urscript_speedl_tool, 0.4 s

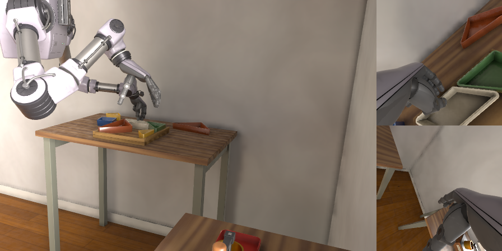R -156 186 1081, -1 97 -24, 99 5 16, 96, tips 15 -12 123, 26 105 124, 5 106 125, -16 106 122, -40 102 103. L -267 425 1913, -6 99 -13, -46 -14 -88, 14, tips 15 -32 124, 22 -61 125, 5 -60 125, -12 -41 59, -27 -39 53. Base. Camera 489, 1 23 97, 100 -5 0

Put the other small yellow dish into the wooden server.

speedl(in_tool([0.000, 0.000, 0.000, 0.00, 0.00, 0.00]), a=5) # right
rq_move(0) # right
set_thumb([0.000, 0.000, 0.000]) # right
set_index([0.000, 0.000, 0.000]) # right
set_middle([0.000, 0.000, 0.000]) # right
set_ring([0.000, 0.000, 0.000]) # right
set_little([0.000, 0.000, 0.000]) # right
speedl(in_tool([-0.109, -0.037, -0.080, 0.00, 0.04, -0.28]), a=5) # left
rq_move(187) # left
set_thumb([0.000, 0.000, 0.000]) # left
set_index([0.000, -0.005, 0.000]) # left
set_middle([0.000, -0.004, 0.000]) # left
set_ring([0.000, 0.002, 0.009]) # left
set_little([0.001, 0.000, 0.007]) # left
set_base([0.000, 0.000, 0.000])
